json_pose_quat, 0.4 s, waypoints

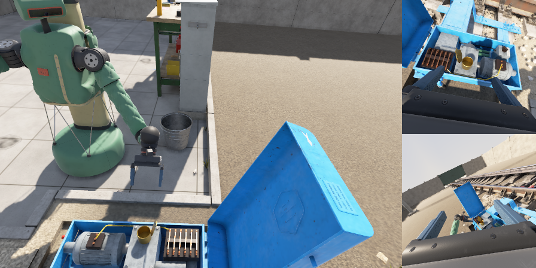R 685 -21 1160, 40 91 -7, 89 -41 -19, 110. L 766 649 609, 71 0 -71, -1 -100 0, 110. Camera 1385 833 1394, -78 4 -62, 0 100 7
{"right": {"position": [0.685, -0.021, 1.160], "rotation": [0.425, -0.648, -0.340, -0.532], "gripper": 0.110}, "left": {"position": [0.766, 0.649, 0.609], "rotation": [0.001, 0.924, -0.003, 0.383], "gripper": 0.110}}

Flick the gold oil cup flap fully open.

{"done": true}
